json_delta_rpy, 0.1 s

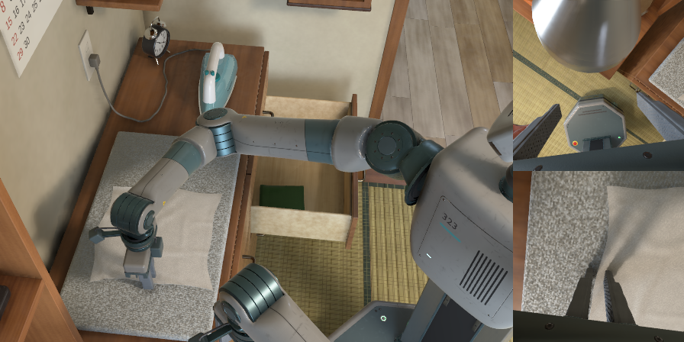R 558 -483 835, 0 0 -100, -67 -75 0, 19. L 558 -110 1048, 0 0 -100, 0 -100 0, 128. Camera 803 185 2029, -41 -49 -77, -78 63 2

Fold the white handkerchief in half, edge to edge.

{"right": {"position": {"x": -0.5, "y": -1.0, "z": -0.5}}}
